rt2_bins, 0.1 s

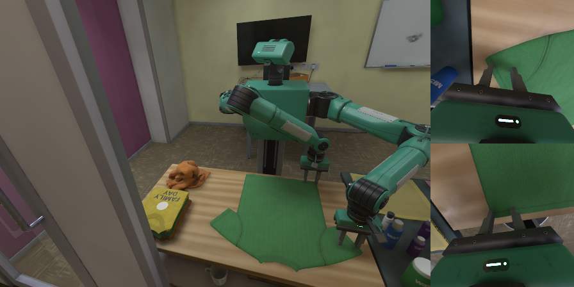R 350 196 823, -1 0 -100, 0 -100 0, 38. L 660 277 826, 0 -1 -100, 0 -100 1, 40. Base. Camera 1181 18 1458, -83 -28 -48, -28 96 -7

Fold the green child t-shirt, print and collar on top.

0 128 128 127 128 128 128 167 128 128 127 128 128 128 162 128 128 128
